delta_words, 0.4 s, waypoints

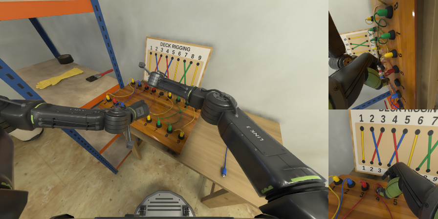R -65 407 627, -41 80 44, 61 -12 79, 15, tips 16 26 124, 15 68 125, 6 44 69, -10 41 62, -22 40 55. L -134 414 385, -41 61 68, -88 -8 -46, 17, tips 15 -24 125, 15 -69 126, 6 -44 72, -10 -40 66, -22 -39 58. Base. Head 0 46. Camera 522, 0 72 69, 100 0 0

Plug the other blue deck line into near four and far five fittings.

R right 32 up 42 near 18 tipnear 1 ccw 11 tipright 5 close 1t500500500i500500500m500500504r500500504l500500502 L right 28 up 36 near 25 tipnear 7 cw 2 tipright 1 close 2t500499500i500501500m500500502r500500500l500500501 B500500500
